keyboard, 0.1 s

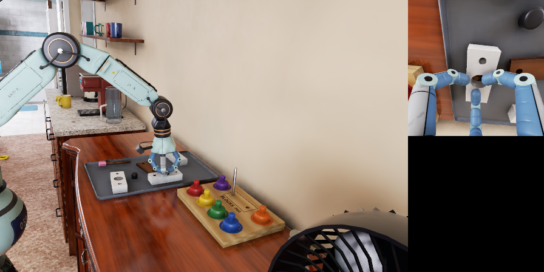R -114 485 1054, 8 100 2, -6 -1 100, 24, tips 0 -20 132, 17 10 133, -17 9 132. Base. Camera 1480, 2 30 95, 100 -6 0

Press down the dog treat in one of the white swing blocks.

> d1 r5 w2 x1
